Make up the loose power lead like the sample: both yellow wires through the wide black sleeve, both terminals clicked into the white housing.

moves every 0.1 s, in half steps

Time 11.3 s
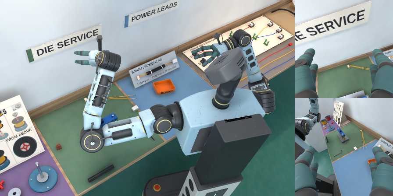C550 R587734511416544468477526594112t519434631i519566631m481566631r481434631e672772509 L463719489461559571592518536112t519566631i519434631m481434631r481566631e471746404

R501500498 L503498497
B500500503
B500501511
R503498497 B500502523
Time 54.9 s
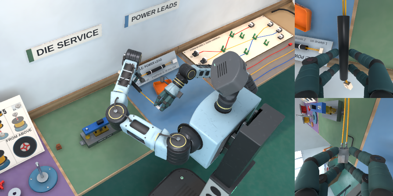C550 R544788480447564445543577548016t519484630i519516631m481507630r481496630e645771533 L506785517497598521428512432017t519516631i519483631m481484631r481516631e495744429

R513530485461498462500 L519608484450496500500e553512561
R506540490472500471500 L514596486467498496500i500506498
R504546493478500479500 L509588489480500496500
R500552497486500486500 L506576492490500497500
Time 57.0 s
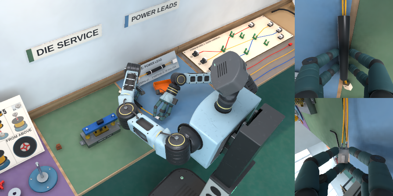C550 R545807479460561431558574533016t519484630i519516631m481507630r481496630e643778529 L508815514500600500429500430017t519516631i519483631m481483631r481517631e506754438

L501494496t500503500i500497500m500497500r500503500
R500496497 L501478496
R500494497 L502456494500500497500
R500492497500500503500 L506436484500500487500t500501500
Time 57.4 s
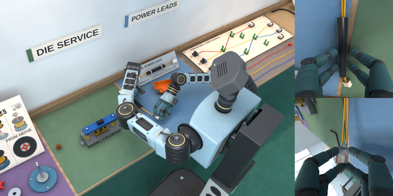C550 R545807479460561431558574533016t519484630i519516631m481507630r481496630e642778529 L508812514500600500429500430023t519519631i519480631m481481631r481519631e505753437

R500492497 L512428471501500474500t500501500m500499500r500501500
R500492497503500503500 L522446450501502456500
R498492499 L529470432500504442500
R498490499503500503500 L533490421499504431500e463540432
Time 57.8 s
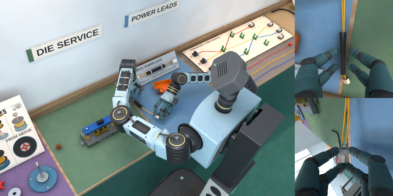C550 R545805479459561432557575534016t519484630i519516631m481507630r481496630e643777529 L512802507521598500430515431024t519520631i519480631m481480631r481520631e499753430

R498490499 L536498418498504425500e470548430
R500490497502502504500 L539502417500504423500e479552432
R501490498 L543504421498506425500
R501492498 L549508434500506429500
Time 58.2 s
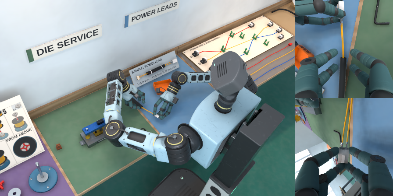C550 R545804479458561433556576534016t519484630i519516631m481507630r481496630e643777530 L519802494560580499441544432024t519520631i519480631m481480631r481520631e494761418

R501492498502500501500 L553514448499504436500
L548516465499502449500
R500494500 L538512477499502465500
R500496500502500501500 L523506488498502480500
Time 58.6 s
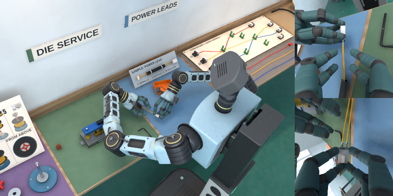C550 R545803479458561433556576534016t519484630i519516631m481507630r481496630e643776530 L527803487582557498456560433024t519520631i519480631m481480631r481520631e497770413

hold
L505500497
hold
hold
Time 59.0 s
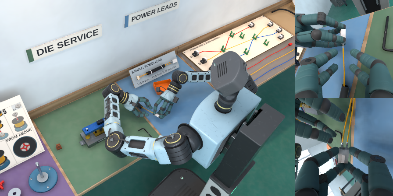C550 R545803479457561434555576535016t519484630i519516631m481507630r481496630e643776530 L529804486584554497458562433024t519520631i519480631m481480631r481520631e497771412

hold
hold
L501500498
hold
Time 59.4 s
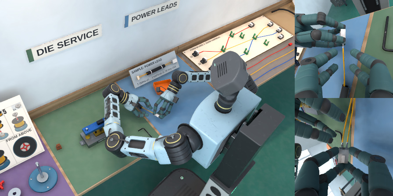C550 R545803479457561434555576535016t519484630i519516631m481507630r481496630e643776530 L529804486584554497458562433024t519520631i519480631m481480631r481520631e497771412

hold
hold
hold
L511506499t500494500i500505500m500505500r500495500
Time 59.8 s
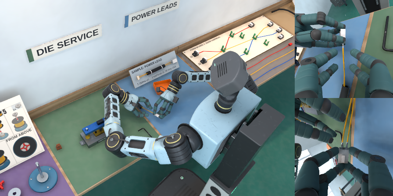C550 R545803479457561434555576535016t519484630i519516631m481507630r481496630e643776530 L529804486584554497458562433024t519520631i519480631m481480631r481520631e497771413

L518512500500498497500
L523516501m500505500r500495500
L521516500t500496498i500505498m500506498r500494498
L518514500t500500499i500501500m500501500r500499500
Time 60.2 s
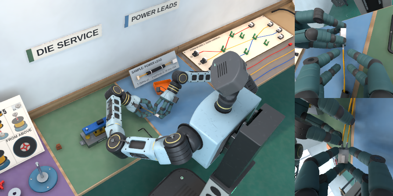C550 R545803479457561434555576535016t519484630i519516631m481507630r481496630e643776530 L532807487585553498459562433011t519513630i519486630m481486630r481514630e498773412

L518512500t500501500
L511508499
hold
L501500498
hold
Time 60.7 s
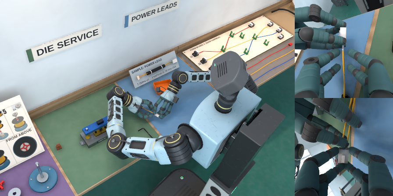C550 R545803479457561434555576535016t519484630i519516631m481507630r481496630e643776530 L534808487585553498459562433014t519515631i519485631m481485631r481515631e499774412

hold
Lt500496500i500505500m500505500r500495500
hold
Lt500495500i500505500m500505500r500495500
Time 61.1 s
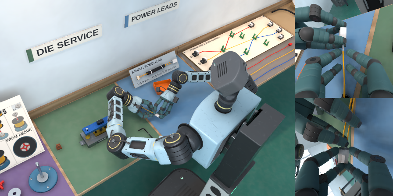C550 R545803479457561434555576535016t519484630i519516631m481507630r481496630e643776530 L534808487585553498459562433007t519512631i519489631m481489631r481511631e499774412

Lt500495500i500505500m500505500r500495500
Lt500495500i500505500m500505500r500495500
Lt500495500i500505500m500505500r500495500
Lt500495500i500501500m500505500r500495500
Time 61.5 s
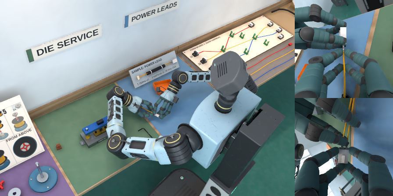C550 R545803479457561434555576535016t519484630i519516631m481507630r481496630e643776530 L534808487585553498459562433000t519507632i519491632m481493632r481507632e499774412

Lt500499500m500506500r500494500
L503500497m500507499r500493499
L505498494t500490496i500516494m500514493r500486493
L508496491t500485492i500523488m500522487r500478487
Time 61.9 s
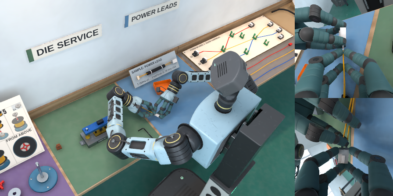C550 R545803479457561434555576535016t519484630i519516631m481507630r481496630e643776530 L534808487585553498459562433000t519506631i519492632m481494633r481505633e499774412

L511496491
L512496489t500484492i500525486m500525485r500476485
L512496489t500483490i500527483m500528481r500472481
R499500502 L512496489t501481489i500530480m500531478r500469478
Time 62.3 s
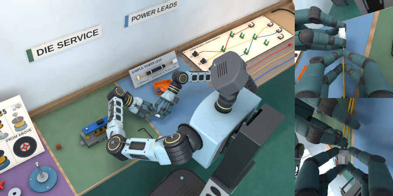C550 R545802478458561433555576535016t518484631i519516631m481507630r481496630e643776530 L535808486584553498459562433000t517503630i519494631m481495632r481505632e499774411

L515494489t501479487i500533476m500534474r500466474
L515496489t501477485i500536473m500537471r500464471
Lt501476484i500537471m500538469r500462469
hold
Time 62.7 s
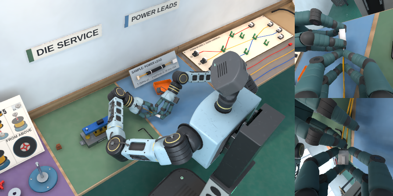C550 R546802478458561433555576535016t518484631i519516631m481507630r481496630e643776530 L536807485584553498460562433000t517503630i519493631m481495632r481505632e498774410

hold
L507500498
L503502503
L499502504
L498504506
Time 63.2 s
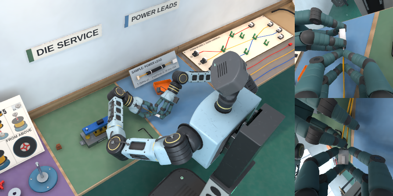C550 R545802479458561433555576535016t518484631i519516631m481507630r481496630e643776530 L535807486585553498460562433000t517503630i519493631m481495632r481505632e499774411

L496504507
L494504508
L495502506
Lt501481489i500532479m500532477r500468477
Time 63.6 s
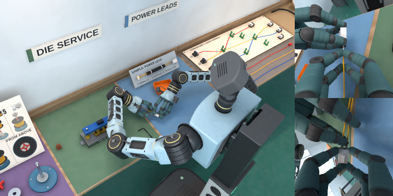C550 R545803479457561434555576535016t519484631i519516631m481507630r481496630e643776530 L534808487585553498459562433000t518503630i519493631m481495632r481505632e499774413

Li500532478
Lt501478486i500535474m500535473r500465473
Lt500476484i500538470m500538469r500463469
Li500538471m500537470r500463470
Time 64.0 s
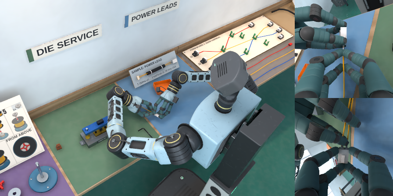C550 R545803479457561434555576534016t519484631i519516631m481507630r481496630e643776530 L534808487585553498459562433000t518503630i519493631m481495632r481505632e499774413

Lt500484490i500529480m500528479r500472479
L501500498t500499498i500509494m500508493r500492493
Lt501510501i500494499m500492499r500508499
L500500497500500503500t501512502i500491500m500491500r500509500
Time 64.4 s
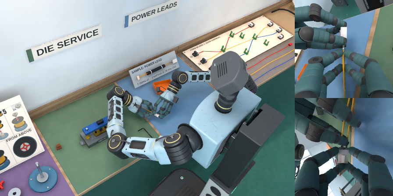C550 R545803479457561434555576535016t519484631i519516631m481507630r481496630e643776530 L534808487585553498459562433001t519508630i519491630m481492630r481508630e499774413

L500500497503496505500t501512502i500490501r500508501
L501500498505492510500t500505501i500494501
L504502498507490511500t500501500i500499500
L506502500507488514500
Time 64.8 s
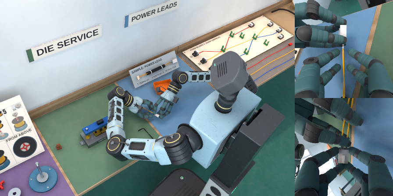C550 R545803479457561434555576535016t519484631i519516631m481507630r481496630e643776530 L534809487582558503459561433015t519516631i519485631m481486631r481514631e498774410

L504502501508490512500
L504500501507490511500
L503500500505494507500
hold
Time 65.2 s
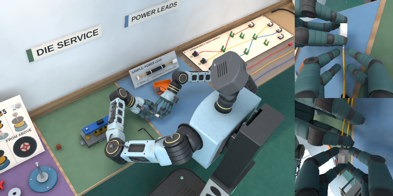C550 R545803479457561434555576535016t519484631i519516631m481507630r481496630e643776530 L535809488578562509459561433014t519515631i519485631m481486631r481514631e497774407

hold
hold
Lt500495500i500505500m500505500r500495500
hold
Lt500495500i500505500m500505500r500495500
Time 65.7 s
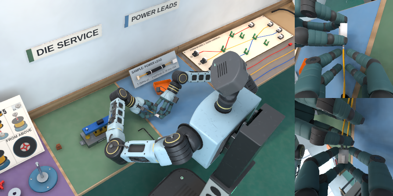C550 R545803479457561434555576535016t519484631i519516631m481507630r481496630e643776530 L535809488578562509459561433006t519511631i519489631m481489631r481510631e497774406

Lt500495500i500505500m500505500r500495500
Lt500495500i500505500m500505500r500495500
Lt500495500i500505500m500505500r500495500
Lt500495500i500505500m500506500r500494500
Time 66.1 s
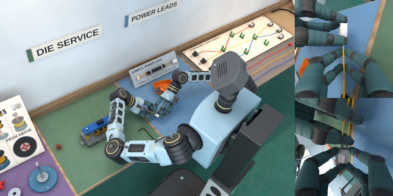C550 R545803479457561434555576535016t519484631i519516631m481507630r481496630e643776530 L535809488578562509459561433000t519507632i519492632m481493632r481507632e497774406

Lt500494499i500506499m500507499r500493499
L503498497t500493499i500507499
L505498494t500492497i500510496m500511495r500489495e494494495
L508498491t500482490i500526485m500526484r500474484
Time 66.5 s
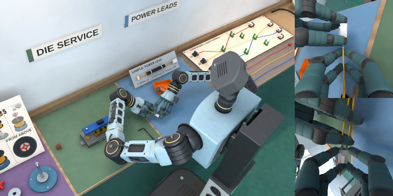C550 R545803479457561434555576535016t519484631i519516631m481507630r481496630e643776530 L535809488578562509459561433000t519506633i519492633m481494633r481506633e497774406

L509496489t500473482i500538472m500538471r500462471
L512494489t500472481i500540468m500541467r500459467
L512494489500500500500t500474482i500539469
L513494488
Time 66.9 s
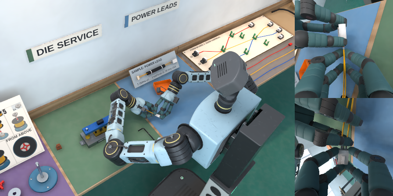C550 R545802478458561433555576535016t518484631i519516631m481507630r481496630e643776530 L536809486577563510459561433000t519503631i519494632m481495632r481505632e496773405

L516494487
L516496487
hold
hold
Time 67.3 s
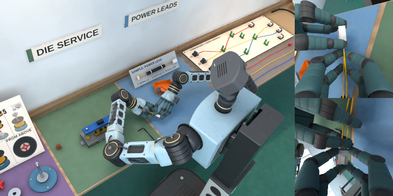C550 R546802478458561433555576534016t518484631i519516631m481507630r481496630e643776530 L536808486577563510459561433000t517503631i519494632m481495632r481505632e496774404

Rt500510496i500485494
hold
hold
L505498497
L502500501
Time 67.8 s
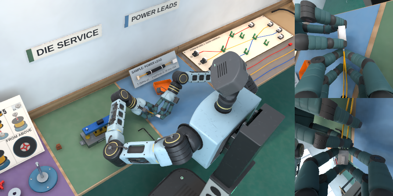C550 R546802478458561433555576534016t518484630i519516631m481507630r481496630e643776530 L536808486577563510459561432000t518503631i519494632m481495632r481505632e496774404

L499502504
L496502507
L494502508
L494502508
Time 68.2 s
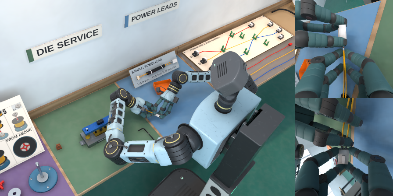C550 R545803479457561434555576535016t518484630i519516631m481507630r481496630e643776530 L535809487577563509459561433000t519503631i519494632m481495632r481505632e496774405

L495502506
hold
hold
hold
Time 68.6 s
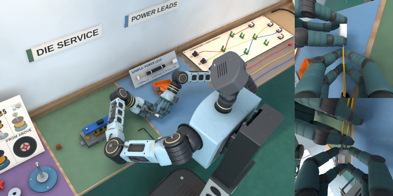C550 R545803479457561434555576535016t518484630i519516631m481507630r481496630e643776530 L535809488577563509459561433000t519503631i519494632m481495632r481505632e497774406

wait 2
Li500539469m500539468r500461468
L500500497t499482488i500530479m500530478r500470478
Lt499499497i500509493m500509493r500492493
L497496497t499510500i500493499m500492499r500508499
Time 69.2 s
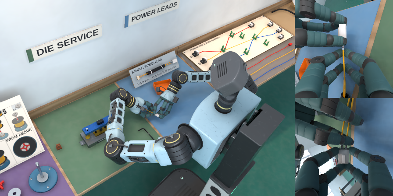C550 R545803479457561434555576535016t518484630i519516631m481507630r481496630e643776530 L535809488577563509459561433000t519504630i519494631m481494631r481506631e497774406

L485486495t499512501i500490500m500490500r500510500
L470472493t499512501i500489500m500491500r500508500
L455452482t500505500i500493500r500505500
R501500498501500498500 L445436472t500501500i500498500
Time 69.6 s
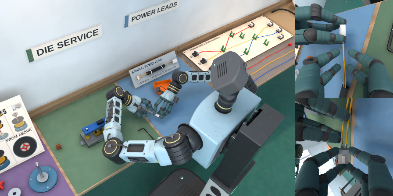C550 R545803479457561434555576535016t518484630i519516631m481507630r481496630e643776530 L529804486577563509459561433016t518516631i519484631m481485631r481514631e495772405

R500502497510498495500 L437420457
R500504494519498490500 L438412447t500499500i500501500
R501508493529496485500 L434406441
R501510493534496482500 L436404440
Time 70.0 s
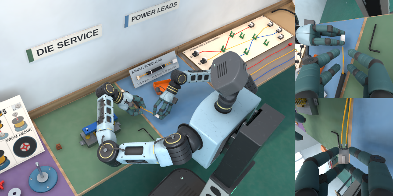C550 R545804479462571441559568544016t518484630i519516631m481507630r481496630e640776531 L518789478577563510459561433015t518515631i519484631m481485631r481515631e491766399

R502512491535494480500e441484513 L437404441e476454464
R501510493537494481500 L440408444
R501512493538494480500 L449424452
R501512493538494480500 L463442463
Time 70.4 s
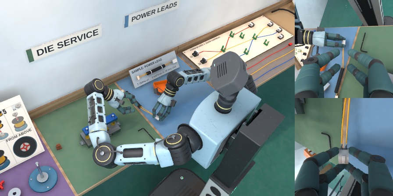C550 R545806478473586457564550559016t518484630i519516631m481507630r481496630e630773533 L508775468577563510459561433015t518515631i519484631m481485631r481515631e487759392

R501512493537496479500 L478466479
R501512493535496480500
R501512493537494481500e430506477
R501512493537494481500e432526460
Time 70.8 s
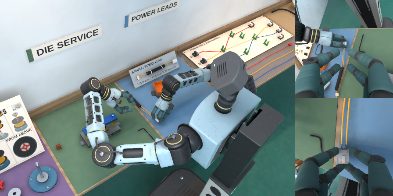C550 R545809477485596476567528569016t518484630i519516631m481507630r481496630e618772531 L506772467577563509459561433015t518515631i519484631m481485631r481515631e486757391

R502512491538494480500e435540447
R502512491537496481500e440540444
R502516491533496483500e449528452
R502520494524496487500e463518463
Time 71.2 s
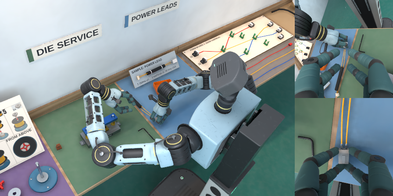C550 R545812476496600496567506574016t518484630i519516631m481507630r481496630e608778522 L506772467577563509459561433015t518515631i519484631m481485631r481515631e486757391

R504522495515498492500
R504522498
R503516500503500500500
hold
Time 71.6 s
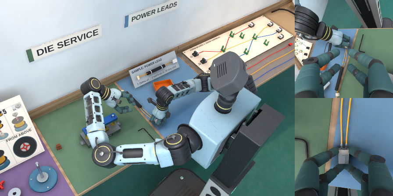C550 R545815476499600501566500575016t518484630i519516631m481507630r481496630e606780520 L506772467577563509459561433015t518515631i519484631m481485631r481515631e486757391

Ri501484494
hold
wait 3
Ri501484493 L504498501
hold
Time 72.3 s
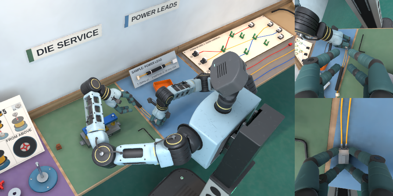C550 R545815476498600501566501575016t518484630i519516631m481507630r481496630e606780520 L506772467577563509459561433015t518515631i519484631m481485631r481515631e486757391

Ri501484493
Ri501484494
Ri501484494
Ri501484494
Rt500507498i501488495m500489495r500510495
R503498500t500502499i500496498m500496498r500504498
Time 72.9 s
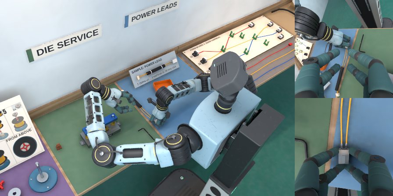C550 R545815476498600501566501575016t518484630i519516631m481507630r481496630e606780520 L506772467577563509459561433015t518515631i519484631m481485631r481515631e486757391

R503496500t500499500i500501500m500501500r500499500
Rt500497500i500503500m500503500r500497500
R501494498t500495500i500505500m500505500r500495500
R503478500t500489500i500510500m500515500r500482500
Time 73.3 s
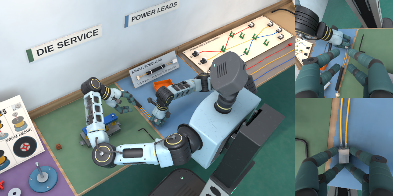C550 R545815476498600501566501575023t518481630i519519631m481510630r481493630e606780520 L506772467577563509459561433015t518515631i519484631m481485631r481515631e486757391

R503456503t500493500i500507500m500515500
R508430512496500505500t500498500i500503500
R513412524491500511500m500506500r500494500
R522402545483500517500e541466551
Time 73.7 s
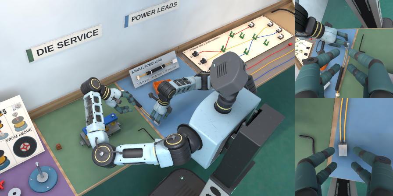C550 R546805478496600499566504575035t518475630i519526631m481524631r481477631e605778521 L506772467578562509459561433015t518515631i519484631m481485631r481515631e486757391

R531398563476500525500e570446572
R534398571472500526500e590444574
R534402571472500526500
R527420557478498523500
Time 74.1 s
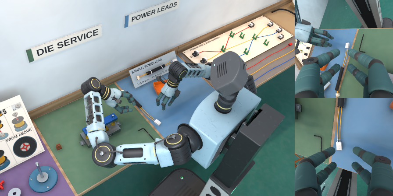C550 R550788489481597484564524573034t518475630i519525631m481525631r481476631e618770533 L506772467577563509459561433015t518515631i519484631m481485631r481515631e486757391

R522442542484500515500
R512468523491500508500
hold
R503496503499500502500
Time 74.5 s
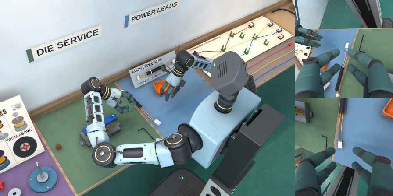C550 R553780494475594477562534571034t518475630i519525631m481525631r481476631e625768535 L506772467577563509459561433015t518515631i519484631m481485631r481515631e486757391

hold
hold
hold
hold
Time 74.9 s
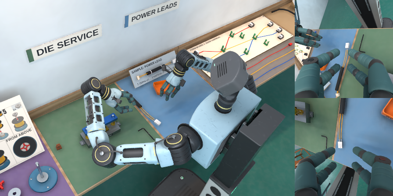C550 R553780494474594477562535571034t518475630i519525631m481525631r481476631e626768535 L506772467577563509459561433015t518515631i519484631m481485631r481515631e486757391

hold
hold
hold
hold
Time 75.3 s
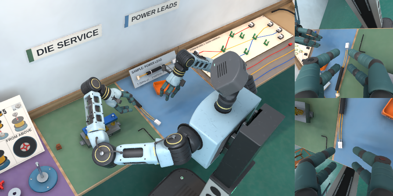C550 R553780494474594477562535571034t518475630i519525631m481525631r481476631e626768535 L506772467577563509459561433015t518515631i519484631m481485631r481515631e486757391

hold
hold
hold
hold
